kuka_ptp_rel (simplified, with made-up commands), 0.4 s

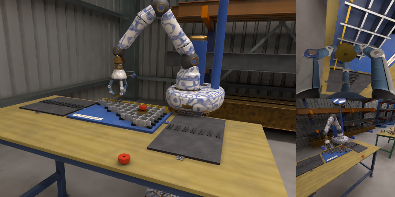R joints 47 30 -22 115 18 38 -66, 233 -376 943, 0 0 -100, 97 -25 0, 51, tips 0 -34 146, 27 16 146, -30 17 146. Torso joints 590. Base. Camera 1283 234 1207, -90 -36 -23, -38 93 3

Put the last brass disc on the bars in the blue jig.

PTP_REL {A1 -0.04, A2 0.25, A3 0.10, A4 -0.14, A5 0.09, A6 -0.10, A7 0.08}
GRIP(35.8)
